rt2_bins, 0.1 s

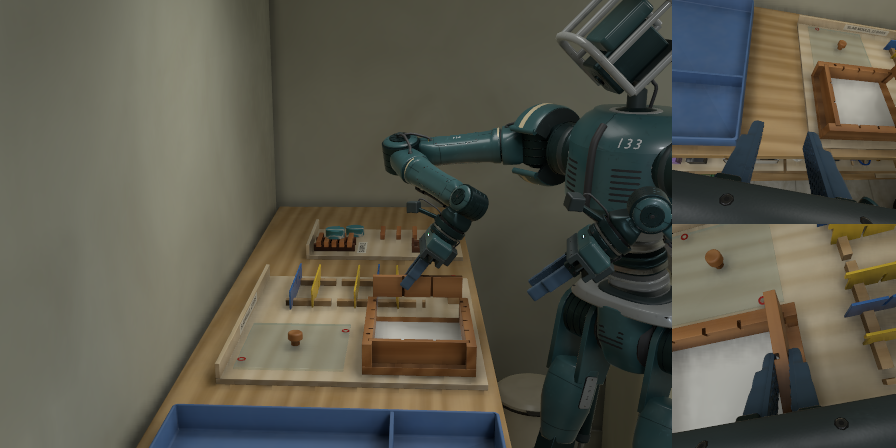R 428 -226 118, 46 -36 -81, -61 -79 0, 11. L 489 186 240, 51 -57 -65, -75 -66 0, 40. Base. Camera 1451 1065 702, -53 -80 -27, -83 55 -2

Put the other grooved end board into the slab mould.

0 128 128 128 128 128 128 254 128 128 128 128 128 128 161 128 128 128
